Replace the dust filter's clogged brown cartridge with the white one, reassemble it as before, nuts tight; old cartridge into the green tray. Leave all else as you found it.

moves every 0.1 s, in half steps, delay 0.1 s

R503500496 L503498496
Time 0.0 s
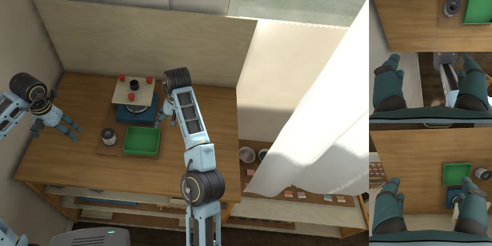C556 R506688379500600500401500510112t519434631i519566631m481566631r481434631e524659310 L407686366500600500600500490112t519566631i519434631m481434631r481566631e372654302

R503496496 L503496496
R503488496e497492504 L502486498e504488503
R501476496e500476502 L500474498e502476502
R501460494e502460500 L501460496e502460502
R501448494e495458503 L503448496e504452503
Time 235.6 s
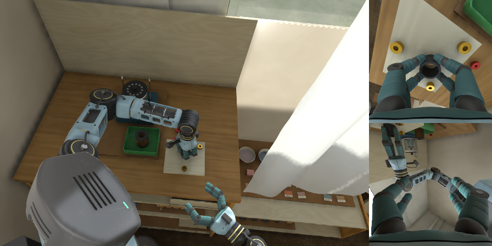C556 R527705318429500571429500429080t519452631i519548631m481548631r481452631e556689204 L518737378500600500456500590012t520513629i519485630m481484630r481515630e442676389

L469442534
L468444536
L468444536
L468444536
L466444535i501540471m501540470r501459470
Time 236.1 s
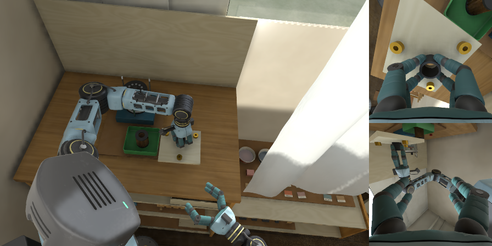C556 R526705318429500571429500429080t519452631i519548631m481548631r481452631e556689204 L512725385500600500456500590012t520513629i519485630m481484630r481515630e435670391

L466444535i501540471m501540470r501459470
L466444535i501540471m501540471r501459470
L468442536i501540471m501540471r501459470
L466442535i501540471m501540471r501459470
L468442536i501540471m501540471r501459470
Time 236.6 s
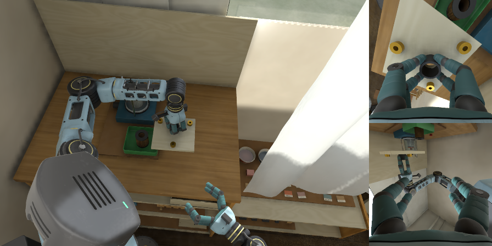C556 R526705318429500571429500429080t519452631i519548631m481548631r481452631e556689204 L505713394500600500456500590012t520513629i519485630m481484630r481515630e428665391

L466444535500502500500i501540471m501540471r501459470
L464446539i501540471m501540471r501459470
L459448544i502540471m502540471r502459470
L454456552i502540471m502540471r502459470
L447462559t497476488i502540471m502540471r502459470
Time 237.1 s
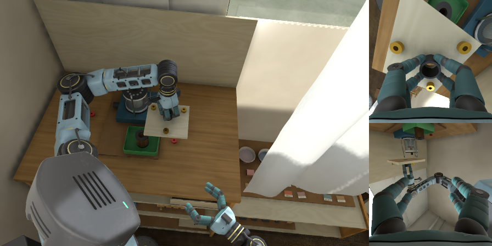C556 R527705318429500571429500429080t519452631i519548631m481548631r481452631e556689204 L498702402501600500457500590012t520513629i519485630m481484630r481515630e423660390

L442472564i502540471m502540471r502459470
L437480569i502540471m502540471r502459470
L434488573i502540471m502540471r502459470
L434492575i502540471m502540471r502459470
L434496573i502540471m502540471r502459470
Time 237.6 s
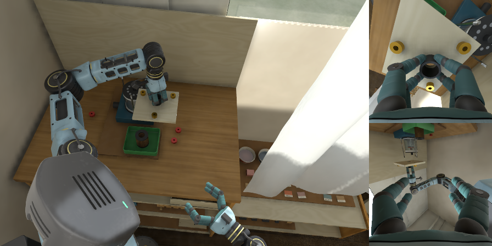C556 R526705318429500571429500429080t519452631i519548631m481548631r481452631e556689204 L486697417501600500457501590013t519514630i519485630m481484630r481515630e415656388

L435496571i502540471m502540471r502459470
L437496567i502540471m502540471r502459470
L442496564i502540471m502540471r502459470
L444496560i502540471m502540471r502459470
L449496557i502540471m502540471r502459470
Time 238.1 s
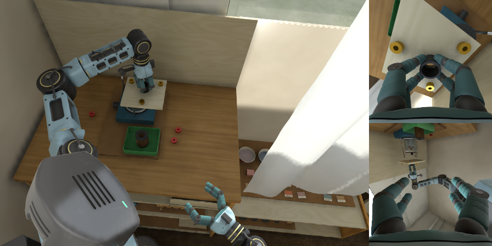C556 R526705318429500571429500429080t519452631i519548631m481548631r481452631e556689204 L474697431501600499457501590013t519514630i519485630m481484630r481515630e411654387

L451496553i502540471m502540471r502459470
L454496548i502540471m502540471r502459470
L461496541i502540471m502540471r502459470
L469494532i502540471m502540471r502459470
L481496519i502540471m502540471r502459470
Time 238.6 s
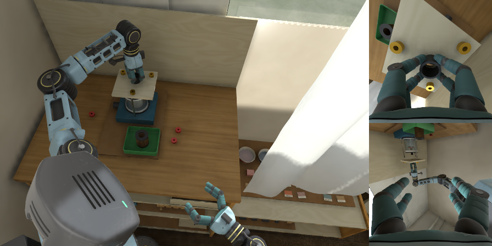C556 R526705318429500571429500429080t519452631i519548631m481548631r481452631e556689204 L462697444501600499457501590013t519514630i519485630m481484630r481515630e412654387

L491496507i502540471m502540471r502459470
Li502540471m502540471r502459470
Li502540471m502540471r502459470
Li502540471m502540471r502459470
Li502540471m502540471r502459470
Li502540471m502540470r502459470
L499498496i502540471m502540471r502459470
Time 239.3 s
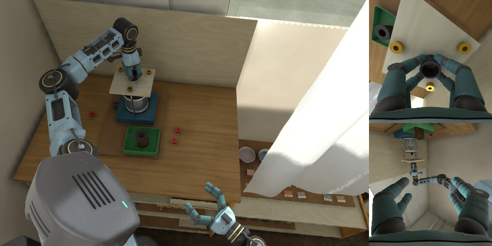C556 R526705318429500571429500429080t519452631i519548631m481548631r481452631e556689204 L460697447500600500457500590013t519514630i519485630m481484630r481515630e413654387

L499506494i502540471m502540471r502459470
L497516493500498500500i502540471m502540471r502459470
L497522493i502540471m502540471r502459470
L499522496i502540471m502540471r502459470
L499520496500498500500i502540471m502540471r502459470
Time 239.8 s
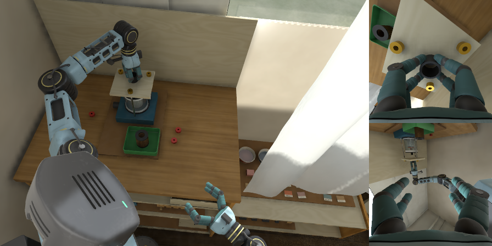C556 R526705318429500571429500429080t519452631i519548631m481548631r481452631e556689204 L460700447500600500456500590013t519514630i519485630m481484630r481515630e412654387

L498516498i502540471m502540471r502459470
L499510496i502540471m502540471r502459470
Li502540471m502540471r502459470
Li502540471m502540471r502459470
Lt498476488i503540471m503540471r503459470
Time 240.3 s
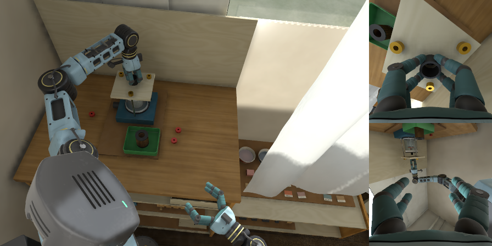C556 R526705318429500571429500429080t519452631i519548631m481548631r481452631e556689204 L460704447500600500456500590013t519514630i519485630m481484630r481515630e412654387

Li503540471m503540471r503459470
Li503540471m503540471r503459470
Li503540471m503540471r503459470
Li503540471m503540471r503459470
L499494496i503540471m503540471r503459470
Li503540471m503540471r503459470
Li503540471m503540471r503459470
Li503540471m503540471r503459470
Li503540471m503540470r503459470
Li503540471m503540470r503459470
Li503540471m503540471r503459470
Li503540471m503540471r503459470
L501498496i503540471m503540471r503459470
L501502496i503540471m503540471r503459470
L499510496i503540471m503540471r503459470
L499512496i503540471m503540471r503459470
L499508496t497476488i503540471m503540471r503459470
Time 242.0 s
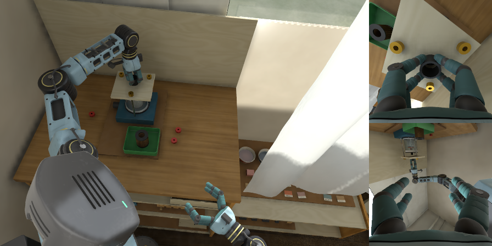C556 R526705318429500571429500429080t519452631i519548631m481548631r481452631e556689204 L460704447500600500456500590013t519514630i519485630m481485630r481515630e412655387

Li503540471m503540471r503459470
Li503540470m503540470r503459469
Li503540471m503540470r503459470
Li503540471m503540470r503459470
L499496496i503540471m503540470r503459470
L499502496i503540470m503540470r503459469
L499508496i503540470m503540470r503459469
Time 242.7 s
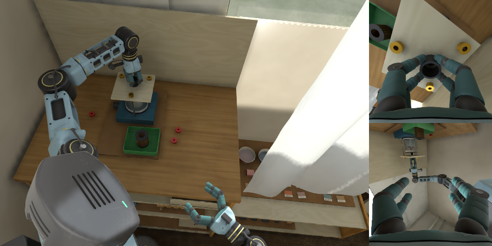C556 R526705318429500571429500429080t519452631i519548631m481548631r481452631e556689204 L460706447500600500456500590013t519514630i519485630m481484630r481515630e412655387

L499516496i503540471m503540470r503459470
L499520496i503540471m503540470r503459470
L499520496i503540471m503540470r503459469
L499516496i503540471m503540470r503459469
L499510496i503540471m503540470r503459469
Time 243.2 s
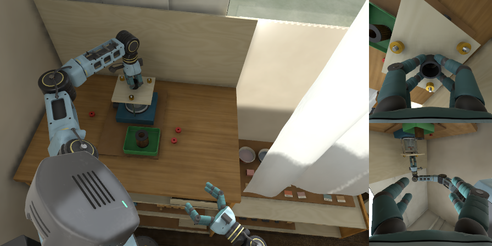C556 R526705318429500571429500429080t519452631i519548631m481548631r481452631e556689204 L460710447500600500456500590013t519514630i519485630m481485630r481515630e412655387

L499506496i503540471m503540470r503459469
L499502496i503540471m503540470r503459469
Li503540471m503540470r503459469
Li503540471m503540470r503459469
Li503540471m503540470r503459469
Li503540471m503540470r503459469
Li503540471m503540470r503459469
L499498496t499487495i502523488m502523488r502476488
Lt500501500i500501500m500500501r500501500
Lt500502500i500498500m500498500r500502500
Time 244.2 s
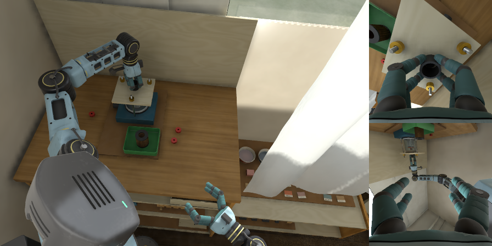C556 R526705318429500571429500429080t519452631i519548631m481548631r481452631e556689204 L460712447500600500456500590014t519514630i519485630m481484630r481516631e411655387

Lt500504500i500496500m500496500r500503500
Lt499507500i500493500m500493500r500507500
Lt499509500i500492500m500492500r500507500
Lm500494500r500506500
Lt500503501i500497500m500498500r500503500
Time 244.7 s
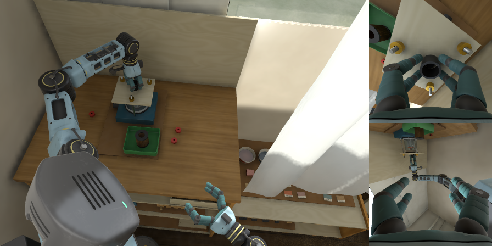C556 R526705318429500571429500429080t519452631i519548631m481548631r481452631e556689204 L460712447500600500456500590032t519524630i519476631m481476631r481524631e411655387

L500496498t500500501r500501500
hold
L500488498r500499500
L499474496
L501454494500494500500
L507436491500482500500
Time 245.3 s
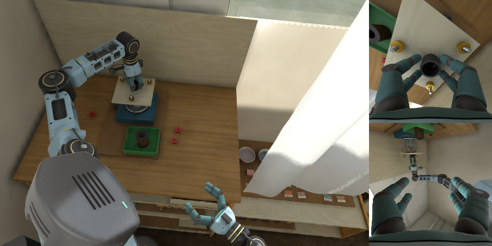C556 R526705318429500571429500429080t519452631i519548631m481548631r481452631e556689204 L460711447500600500456500590034t519525631i519475631m481475631r481525631e412655387

L523436483500468500500
L545452470500458500500
L571474456500454500500
L594492444500452500500
L605504435500452500500e542518517
